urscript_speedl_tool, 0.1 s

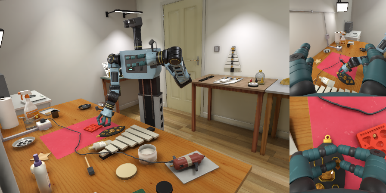R -335 519 1077, -45 84 -30, -57 -1 82, 0, tips 19 -8 108, 19 7 108, -19 11 109, -19 -11 108. L -67 86 945, -94 7 33, 33 3 94, 112, tips 19 66 131, 19 -66 131, -19 -66 131, -19 66 131. Base. Camera 568, -2 29 96, 100 7 0

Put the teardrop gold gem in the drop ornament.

speedl(in_tool([-0.002, -0.001, 0.003, 0.00, 0.00, 0.00]), a=5) # right
rq_move(255) # right
set_thumb([0.000, 0.000, 0.000]) # right
set_index([0.000, 0.000, 0.000]) # right
set_middle([0.000, 0.000, 0.000]) # right
set_ring([0.000, 0.000, 0.000]) # right
speedl(in_tool([0.001, 0.000, 0.003, 0.00, 0.00, 0.00]), a=5) # left
rq_move(0) # left
set_thumb([0.000, 0.000, 0.000]) # left
set_index([0.000, 0.000, 0.000]) # left
set_middle([0.000, 0.000, 0.000]) # left
set_ring([0.000, 0.000, 0.000]) # left
set_base([0.000, 0.000, 0.00])
